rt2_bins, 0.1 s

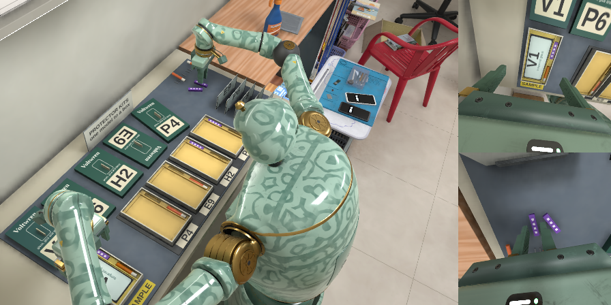R 614 -398 868, -1 0 -100, -13 99 0, 23. L 432 402 978, -1 1 -100, 0 -100 -1, 110. Base. Camera 31 617 1898, 24 -58 -78, -86 -50 11

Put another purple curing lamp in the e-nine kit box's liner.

0 129 128 125 128 128 128 202 128 128 128 128 128 128 0 128 128 128
